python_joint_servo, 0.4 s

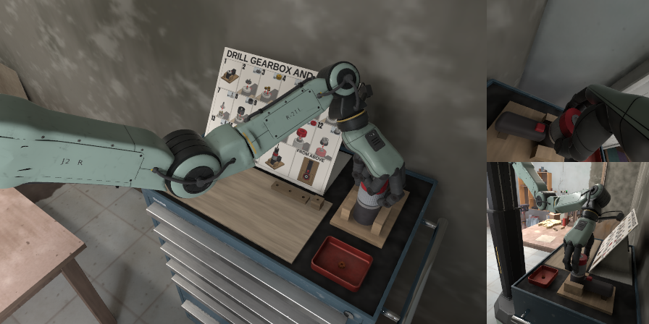R joints 18 48 58 -37 -97 74, 714 -327 115, 0 0 -100, -16 -99 0, 48, tips 21 22 149, 31 89 150, 8 90 150, -13 52 68. Torso joints 780. Base. Camera 130 -502 711, 53 52 -67, 67 -74 -5
arm.servo_j([0.309, 0.833, 1.010, -0.644, -1.699, 1.291])
arm.gripper.move(0.048)
arm.move_thumb(0.021, 0.022, 0.149)
arm.move_index(0.031, 0.089, 0.150)
arm.move_middle(0.008, 0.090, 0.150)
arm.move_ring(-0.013, 0.052, 0.068)
torso.move(0.780)
base.move(0.000, 0.000, 0.000)

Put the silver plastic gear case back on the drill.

arm.servo_j([0.300, 0.977, 0.717, -0.650, -1.763, 1.627])
arm.gripper.move(0.049)
arm.move_thumb(0.020, 0.021, 0.149)
arm.move_index(0.031, 0.090, 0.150)
